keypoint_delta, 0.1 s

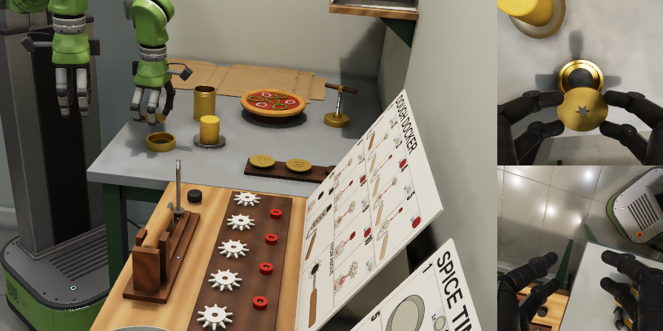R -322 441 1068, 0 100 0, -17 0 99, 50, tips 18 -33 147, 18 33 147, -18 33 147, -18 -33 147. L -191 537 1233, 0 100 0, -25 0 -97, 41, tips 18 32 133, 18 -25 130, -18 -25 130, -18 30 130. Base. Camera 605, 3 46 89, 100 -6 0

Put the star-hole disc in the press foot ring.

R500500500501500496499500505t500500500i500500500m500500500r500500500 L511504498504499514497499486t500499500i500505498m500504499r500493498 B500500500
